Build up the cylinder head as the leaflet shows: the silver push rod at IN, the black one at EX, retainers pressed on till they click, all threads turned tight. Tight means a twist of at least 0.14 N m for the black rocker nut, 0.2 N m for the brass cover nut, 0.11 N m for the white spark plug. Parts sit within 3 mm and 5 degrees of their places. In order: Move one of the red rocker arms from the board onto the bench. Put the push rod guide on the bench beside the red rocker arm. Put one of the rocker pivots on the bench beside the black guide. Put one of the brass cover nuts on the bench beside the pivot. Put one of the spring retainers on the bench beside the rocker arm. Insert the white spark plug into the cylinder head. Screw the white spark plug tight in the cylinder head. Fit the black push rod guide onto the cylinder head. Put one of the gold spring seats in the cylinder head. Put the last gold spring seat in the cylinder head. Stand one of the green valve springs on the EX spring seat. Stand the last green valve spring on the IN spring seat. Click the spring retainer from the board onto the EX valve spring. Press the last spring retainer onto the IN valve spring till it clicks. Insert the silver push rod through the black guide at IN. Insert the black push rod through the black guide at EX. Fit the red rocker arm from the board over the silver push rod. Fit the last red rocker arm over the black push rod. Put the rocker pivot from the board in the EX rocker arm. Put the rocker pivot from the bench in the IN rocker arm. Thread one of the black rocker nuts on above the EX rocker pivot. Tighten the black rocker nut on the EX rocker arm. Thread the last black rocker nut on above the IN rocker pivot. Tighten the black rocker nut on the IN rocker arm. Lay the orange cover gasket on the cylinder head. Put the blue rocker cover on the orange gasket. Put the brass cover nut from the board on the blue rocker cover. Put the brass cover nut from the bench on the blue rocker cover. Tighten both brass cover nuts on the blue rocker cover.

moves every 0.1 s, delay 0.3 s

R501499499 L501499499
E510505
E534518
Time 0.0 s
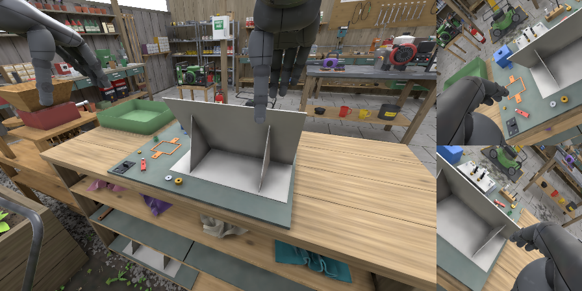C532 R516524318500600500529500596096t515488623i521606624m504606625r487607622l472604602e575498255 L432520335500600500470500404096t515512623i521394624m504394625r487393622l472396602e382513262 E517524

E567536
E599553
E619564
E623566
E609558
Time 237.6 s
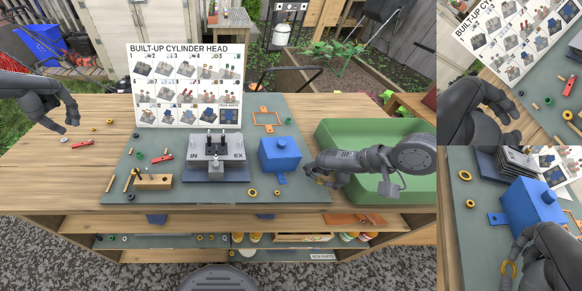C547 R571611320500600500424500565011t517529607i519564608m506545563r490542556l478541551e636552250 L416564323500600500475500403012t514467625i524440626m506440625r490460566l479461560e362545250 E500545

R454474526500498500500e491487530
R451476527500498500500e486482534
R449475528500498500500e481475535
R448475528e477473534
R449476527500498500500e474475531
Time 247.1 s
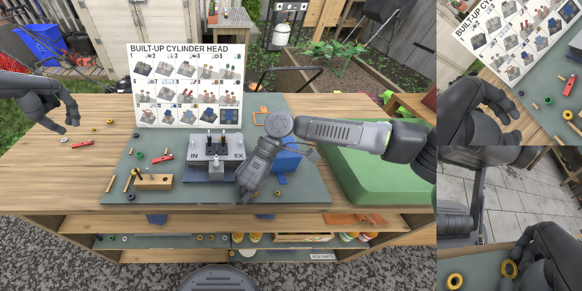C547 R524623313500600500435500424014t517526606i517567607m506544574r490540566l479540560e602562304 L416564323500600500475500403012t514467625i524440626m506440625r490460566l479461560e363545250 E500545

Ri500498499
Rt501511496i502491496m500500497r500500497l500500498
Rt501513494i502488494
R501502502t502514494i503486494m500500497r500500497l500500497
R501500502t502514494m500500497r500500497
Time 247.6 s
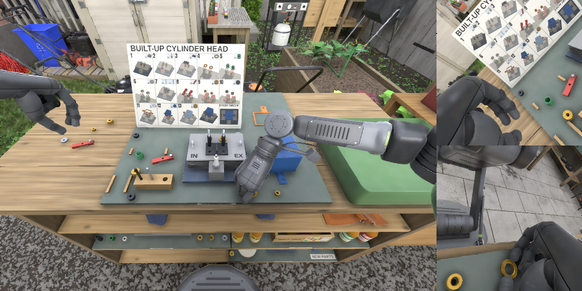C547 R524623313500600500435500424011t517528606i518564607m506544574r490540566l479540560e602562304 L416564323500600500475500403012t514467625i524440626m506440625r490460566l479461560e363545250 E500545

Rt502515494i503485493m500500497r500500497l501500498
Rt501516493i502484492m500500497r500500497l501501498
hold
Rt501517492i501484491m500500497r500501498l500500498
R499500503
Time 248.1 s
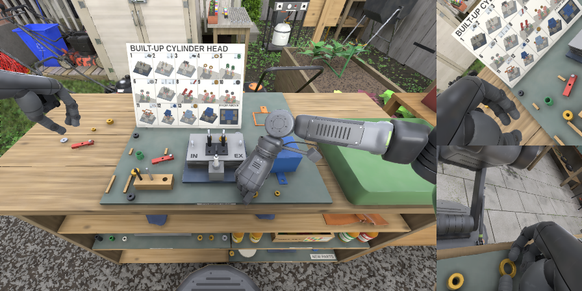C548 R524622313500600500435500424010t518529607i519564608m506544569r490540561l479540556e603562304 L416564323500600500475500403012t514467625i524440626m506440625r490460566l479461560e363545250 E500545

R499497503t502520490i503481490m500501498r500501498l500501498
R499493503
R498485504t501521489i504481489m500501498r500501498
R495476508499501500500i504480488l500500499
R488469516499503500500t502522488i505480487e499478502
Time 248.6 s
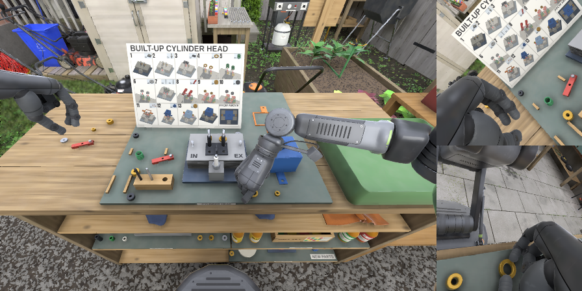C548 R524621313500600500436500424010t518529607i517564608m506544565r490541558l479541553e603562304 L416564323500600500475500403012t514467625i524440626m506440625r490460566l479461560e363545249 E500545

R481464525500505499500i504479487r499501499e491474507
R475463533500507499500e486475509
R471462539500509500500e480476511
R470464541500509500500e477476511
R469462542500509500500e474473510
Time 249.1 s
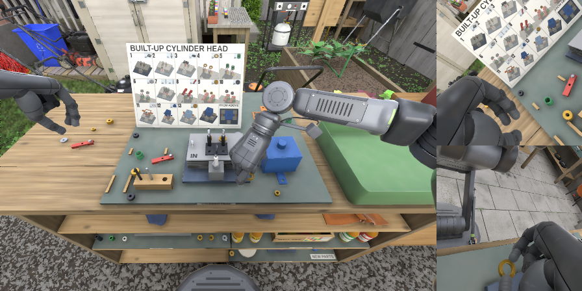C547 R518605320500600500432500427011t518528607i518563608m506545563r490542557l478541552e599555307 L416564323500600500475500403012t514467625i524440626m506440625r490460566l479461560e362545250 E500545

R468462542500509500500
R468462542500510500500
R470467541501509500500
R473472539501508500500
R479489532501507500500
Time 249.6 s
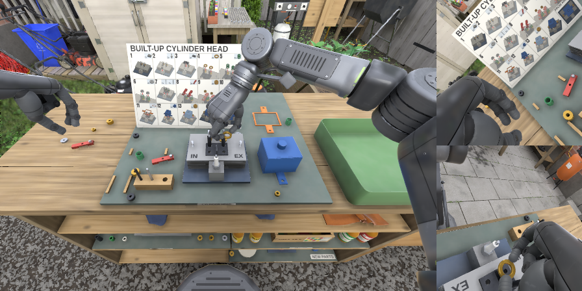C547 R502585340500600499420499440011t518528607i518563608m506545563r490543557l478541552e580546315 L416564323500600500475500403012t514467625i524440626m506440625r490460566l479461560e363545249 E500545

R486507524501505500500
R493527515e508501500
R498537509
R500538505
R500531505
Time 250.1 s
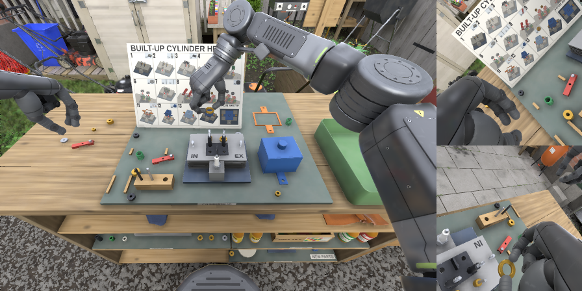C548 R491580354500600500414500450011t518528607i518563608m506545563r490543557l478541552e561543319 L416564323500600500475500403012t514467625i524440626m506440625r490460566l479461560e363545249 E500545

R500521505
R500512505
hold
R499502505
hold
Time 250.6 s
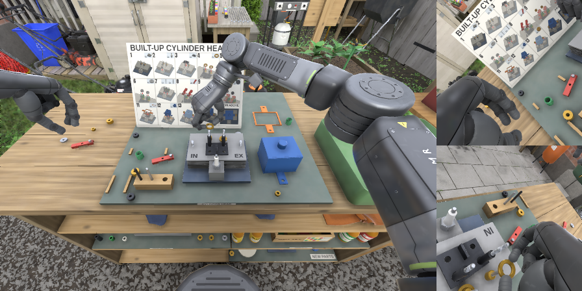C548 R491594354500600500414500450011t518528607i518563608m506545563r490543557l478541552e562550319 L416564323500600500475500403012t514467625i524440626m506440625r490460566l479461560e363545249 E500545

hold
Rt501523487m500500499l500501499
hold
R499501504
hold
R500501504
hold
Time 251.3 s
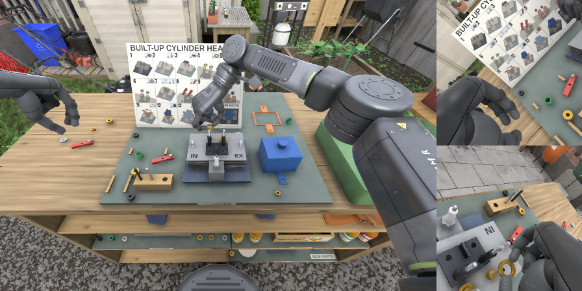C548 R491594354500600500414500450011t518529607i518563608m506545562r490543556l478542551e562550319 L416564323500600500475500403012t514467625i524440626m506440625r490460566l479461560e363545249 E500545

hold
R498502505500500498500
R497504505501500496500
R497508505501500496500
R498513505501500497500
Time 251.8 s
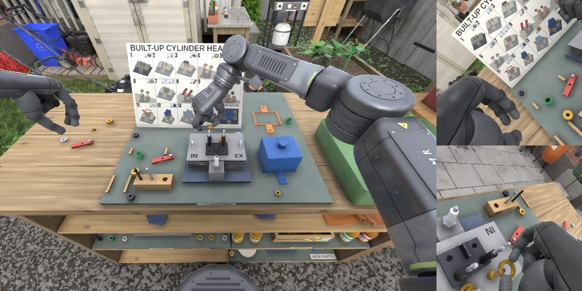C548 R492594354501600500414501450011t518529607i518563608m506545562r490543556l478542551e562550319 L416564323500600500475500403012t514467625i524440626m506440625r490460566l479461560e363545249 E500545

R499517505e515495498
R499519504e515497499
R499517504e515496499
R499514505e516497498
R499511505
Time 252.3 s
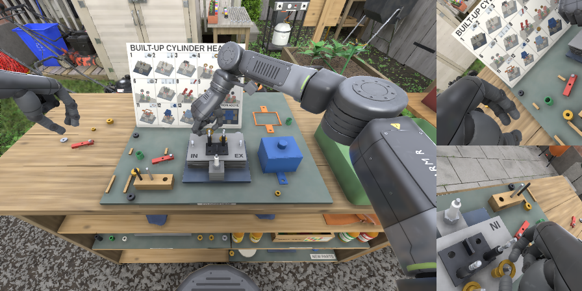C548 R491600354505600502414505450011t518529607i518563608m506545562r490543556l478542551e561552319 L416564323500600500475500403012t514467625i524440626m506440625r490460566l479461560e363545249 E500545

R499509505
R499507505
R499506505
hold
hold
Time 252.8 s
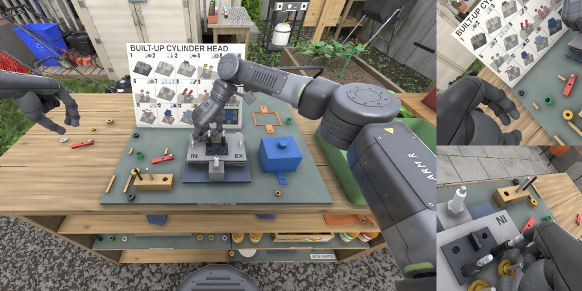C548 R491606354505600502414505450011t517529607i518563608m506545562r490543556l478542551e561554319 L416564323500600500475500403012t514467625i524440626m506440625r490460566l479461560e363545249 E500545

hold
Rt500512494i502488494
Rt500499500i500499500
Ri500501500
Rt500498500i500502500
Rt500497500i500503500
Ri500505500m500499505r500499504l500499501
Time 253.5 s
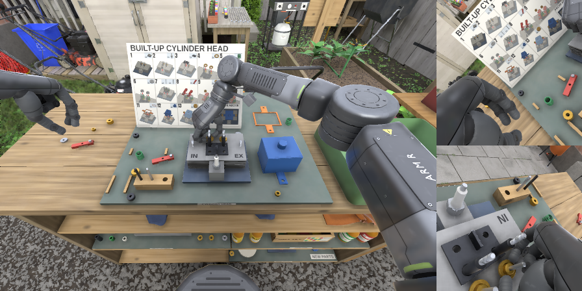C548 R491606354505600502414505450011t517528608i518563608m506545562r490543556l478542551e561555319 L416564323500600500475500403012t514467625i524440626m506440625r490460566l479461560e363545249 E500545

Rt500499499m500498507l501498505
Ri500502499m500498508r501497505l500499503
R499500505m500500506r501498504l501499505
R499496505m500501504r500498503l501499504
R499488504m500501503r500500502
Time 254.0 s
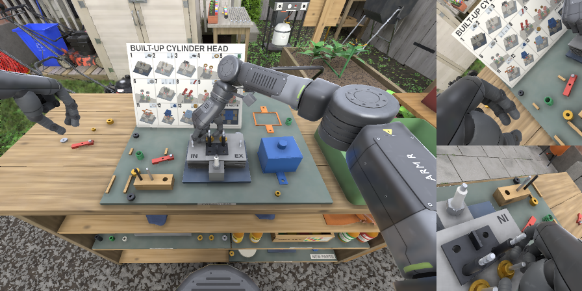C548 R491606354505600502414505450016t517525607i518569608m506543569r490541561l478540554e561555319 L416564323500600500475500403012t514467625i524440626m506440625r490460566l479461560e363545249 E500545

R499477504r500500502l500499502
R499467505l500500502
R499460505r500500502e513467496
R503459503499503500500r500501501
R511462500500507500500
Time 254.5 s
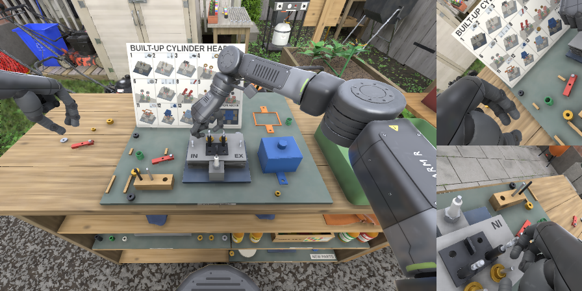C548 R491597354505600502414505450016t517525606i518569607m506544574r490540565l479539559e561550319 L416564323500600500475500403012t514467625i524440626m506440625r490460566l479461560e363545249 E500545

R525469496500514500500
R540478491500523500500e574473478 Le497510487
R551485486499529501500e586475466 L503502503500501500500
R557488482499533502500e587477456 L504507506500503500500
R558490481499534501500e582480446 L507515511500507500500t501505500i500495500m500495501
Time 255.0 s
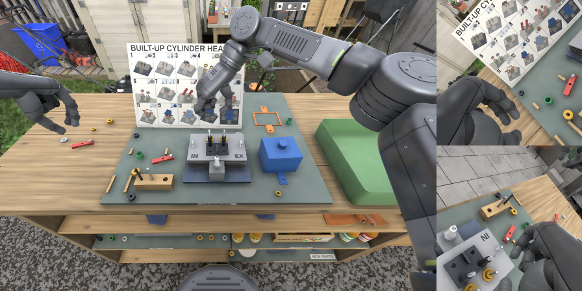C548 R499579351505600502407505463016t517525606i518569607m506544574r490540566l479539560e569541317 L416564323500600500475500403012t514467625i524440626m506440625r490460566l479461560e363545249 E500545

R558490481500534501500e573483440 L510526518500512500500t501511500i500489500m500489501
R557491482500535501500e565488435 L513536524499516500500m500490500
R557490482500535501500e558493431 L516542528500519499500
R557490482499534500500e549499431 L518546530500521499500
R557489482500534500500 L518547530500522499500
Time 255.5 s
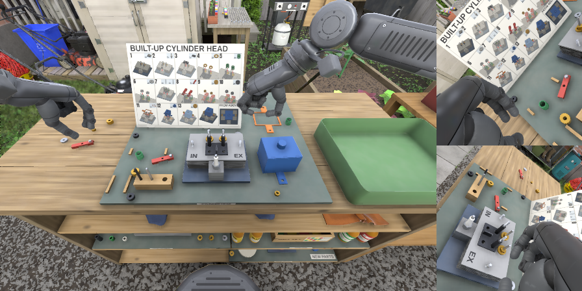C547 R529573341503600500403503523016t517525606i518569607m506544574r490540566l479539560e606533298 L419572328500600500462500408026t515474625i524433626m506432626r490460566l479461560e363545252 E500545

R557490482500535500500 L516547529500520500500
R557490481500535500500 L514545526501517500500
R555490482500533500500 L510540520501513499500e502505506
R549491485500530500500 L505531513500509499500
R538493489499523499500 L501523508
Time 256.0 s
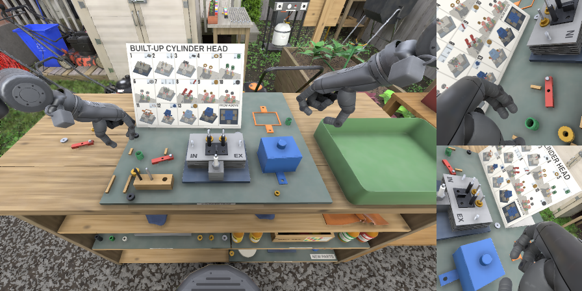C548 R563566329500600500441500581016t517525606i518569607m506544574r490540566l479539560e631537263 L430598344499600500429499429034t515478624i524429626m506429625r490460566l479461560e368544270 E500545

R523496494499514499500 L499515504
R511497498499507499500 L497508503
hold
hold
hold
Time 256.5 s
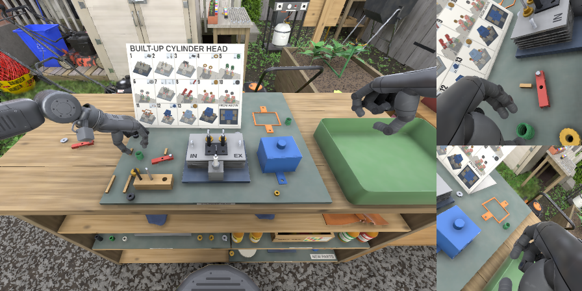C547 R580563323500600500473500596016t517525606i518569607m506544574r490540566l479539560e634544252 L432608347500600500424500435034t515478625i524429626m506429625r490460566l479461560e370546275 E500545

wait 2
R498500502 L498502502500501500500
R498499503
hold
L498502503
hold
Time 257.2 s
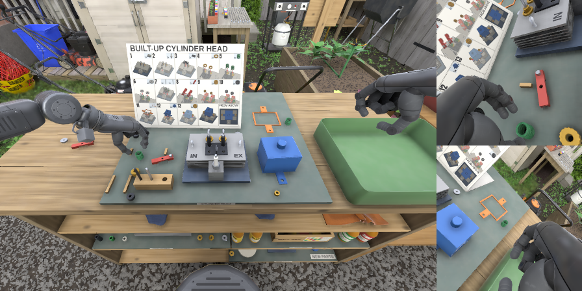C547 R580563323500600500474500596016t517525606i518569607m506544574r490540566l479539560e635544251 L432608347500600500424500436034t515478625i524429626m506429625r490460566l479461560e370546275 E500545

hold
L498506502
L498512502
L498516502
L497517502
L497514502
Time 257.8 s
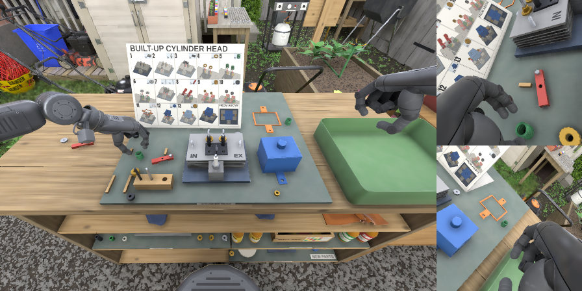C547 R580563323500600500474500596016t517525606i518569607m506544574r490540566l479539560e635544252 L432610347500600500423500436034t515478625i524429626m506429625r490460566l479461560e370547276 E500545

L497510502
L498505503
hold
hold
Lt500496500i500504500m500503500
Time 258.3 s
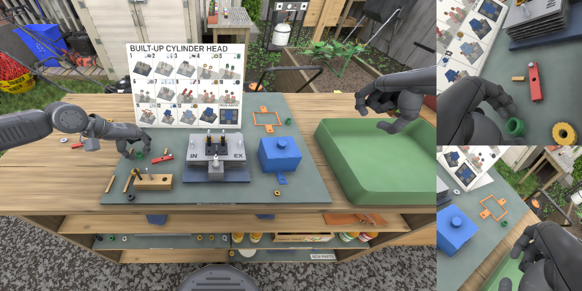C547 R580563323500600500474500596016t517525606i518569607m506544574r490540566l479539560e635544252 L432615347500600500423500436034t515478625i524429626m506429625r490460566l479461560e371549276 E500545

Lt500494500i500506500m500505500
Li500506500
Lt500495500i500507500m500505500
Lt500495500i500507500m500505500
Li500507500m500505500
Lt500501500i500502499m500505500
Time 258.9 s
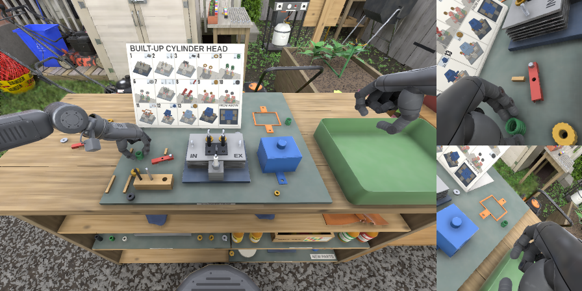C547 R580563323500600500474500596016t517525606i518569607m506544574r490540566l479539560e635544252 L432615347500600500423500436023t515472625i524435626m506433625r490460566l479461560e371549276 E500545

Lm500505500
Lt500497499i499502499m500501500
Lt501491498i499505499m500500499l500500499
Lt501487497i499507499m500502498r500500497l500500497
Lt501489497l501500497
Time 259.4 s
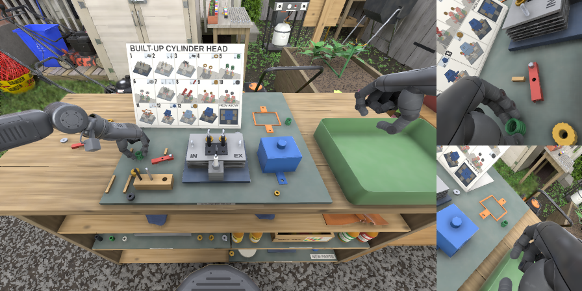C547 R580563323500600500474500596016t517525606i518569607m506544574r490540566l479539560e635544252 L432615347500600500423500436018t515472625i524439626m506440626r490460566l479461560e371549276 E500545

Lm500504498r500500497
Lr500500497l501499497
Li498507498
L497501503t502490498r500500497l500500498
Lt502489498r500499497l500500498
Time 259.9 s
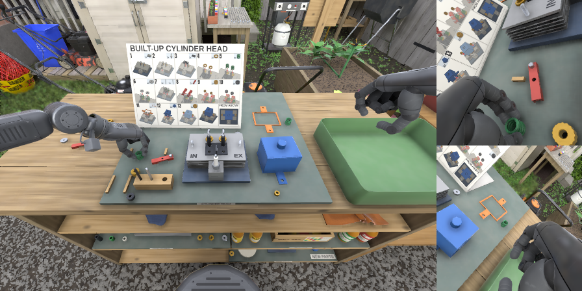C547 R580563323500600500474500596016t517525606i518569607m506544574r490540566l479539560e635544252 L432615347500600500423500436015t514470624i524440626m506439625r490460563l479461557e371549276 E500545

Ll500500498
L498502502r500499498l500499498
Lt502488497r500499498l500499498
L498498502m500504499
L498493502i499508497r500499499l500499499
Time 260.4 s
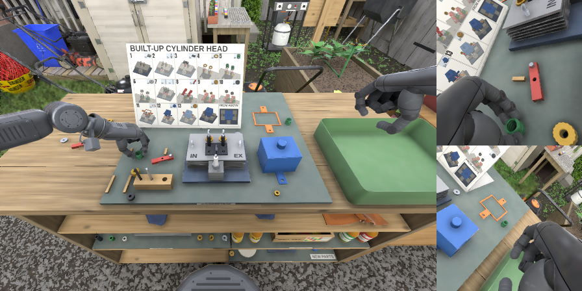C547 R580563323500600500474500596016t517525606i518569607m506544574r490540566l479539560e635544252 L432615347500600500423500436015t514470625i524440626m506439625r490459558l479460553e371549276 E500545

L500484503l500499499
Re503509486 L503476503m500505498r499499499e493488482
L513471504t502487496r499499499
L526471505
R499501502 L539473507
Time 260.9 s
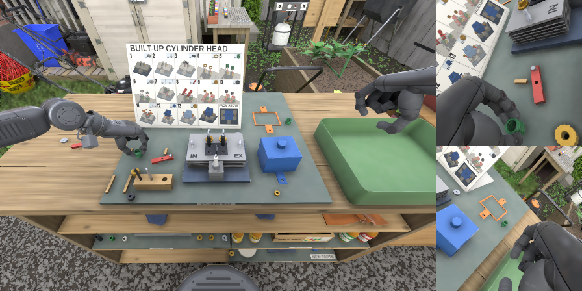C547 R580563323500600500474500596016t517525606i518569607m506544574r490540566l479539560e635544252 L432610347500600501423501436015t514470625i524441626m506439625r490458557l478459551e371546276 E500545

L548476508e512477512
L553478509
L554478508
L554478508e524473517
L554478508500499500500e528470516
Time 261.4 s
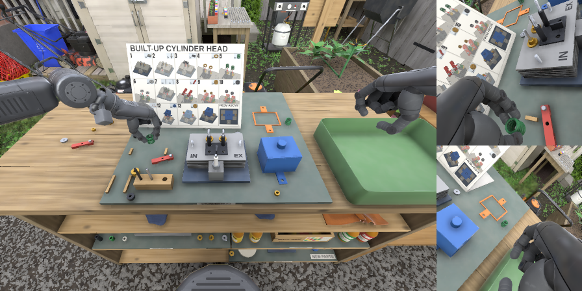C547 R580563323500600500474500596016t517525606i518569607m506544574r490540566l479539560e635544252 L452595349500600500423500436015t515470624i525441626m506439625r490458556l478458551e380537287 E500545

L555477508e532471516
L555478508e534472514
L553480509e535472511
L548485508e535475509
L538498506e525482505
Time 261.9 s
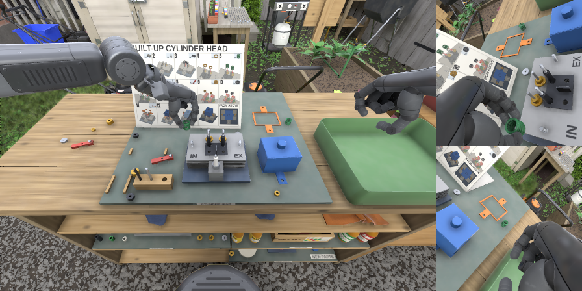C548 R580563323500600500474500596016t517525606i518569607m506544574r490540566l479539560e634544252 L481582351500600500424500435015t515470624i525440626m507439625r490458556l478458551e399527301 E500545

L526511505e516488502
L513521505e505493499
L504524504e501495498
L500519503e495493495
L499511503e496490494
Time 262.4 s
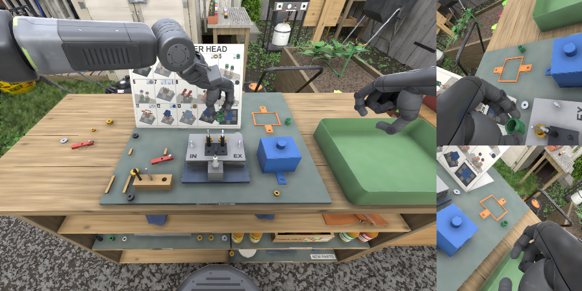C547 R580563323500600500474500596016t517525606i518569607m506544574r490540566l479539560e634544252 L501580353500600500424500435015t515470624i525440626m507439625r490458556l478458551e413524308 E500545

L500504503
hold
hold
L499501503t503487497r500499500
hold
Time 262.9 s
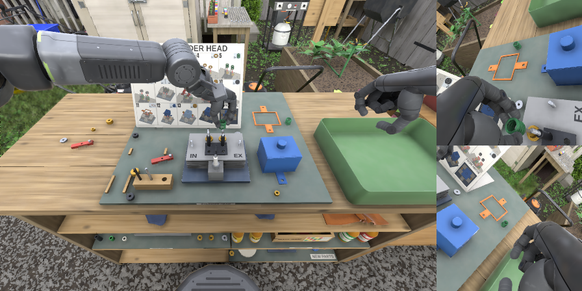C548 R580563323500600500474500596016t517525606i518569607m506544574r490540566l479539560e634544252 L502587354500600500424500435015t515470624i525440626m507439625r490458556l478458551e414526309 E500545

L499501503499500498500
L499502503499500496500
L499505503499500496500
L499509504499500497500
L499514504499500498500
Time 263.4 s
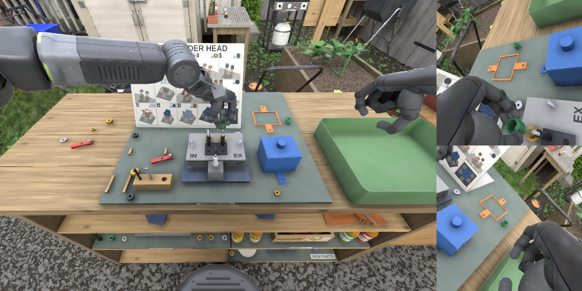C548 R580563323500600500474500596016t517525606i518569607m506544574r490540566l479539560e634544252 L502588353502600500424502435015t515470625i525440626m507439625r490457556l478458551e413528309 E500545

L499517504
L499517503
L499514503
L499511503
L499508504
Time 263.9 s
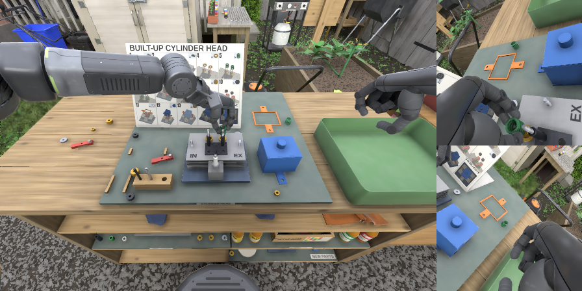C548 R580563323500600500474500596016t517525606i518569607m506544574r490540566l479539560e634544252 L502594354506600499424503435015t515470625i525440626m507439625r490457556l478458551e412532310 E500545

L499506504
L499505504
hold
hold
hold
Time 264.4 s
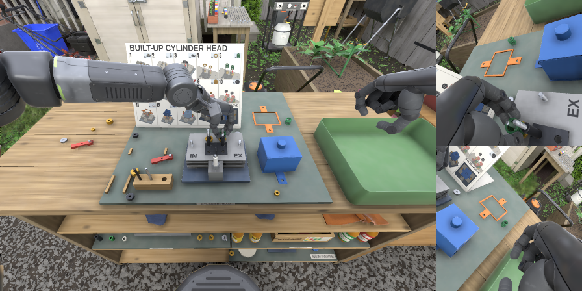C548 R580563323500600500474500596016t517525606i518569607m506544574r490540566l479539560e634544252 L502598354506600499424503435015t515470625i525440626m507439625r490457556l478458551e412534311 E500545

hold
hold
L500500503
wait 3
Rt500500501i499501502m500500501
Rt500494509i499508511m499501512
Rt500481516i501522517m498513534
Rt499470515i505531513m499544546
Rt501470507i505524505m501557536
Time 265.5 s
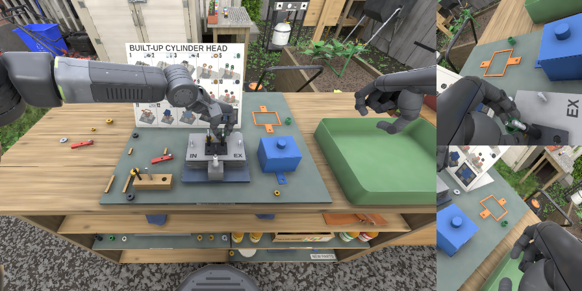C548 R580563323500600500474500596017t517525607i517570609m506544575r490540566l479539560e634544252 L502598353506600499424503435015t515470625i525440626m507439625r490457556l478458551e412534311 E500545

Rt499482501i505511500m502541515
Rt498492499i503505499m501524502
hold
hold
hold
